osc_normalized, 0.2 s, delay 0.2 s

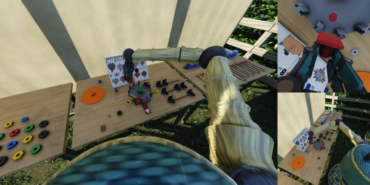R 782 48 960, 11 12 -99, -74 67 0, 26. Base. Head -4 48. Camera 129 -5 1492, 67 -4 -74, -6 -100 0

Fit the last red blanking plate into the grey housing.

[-0.006, -0.002, -0.028, 0.007, 0.000, 0.000, 0.69, 0.000, 0.000, 0.000, 0.000, 0.000]
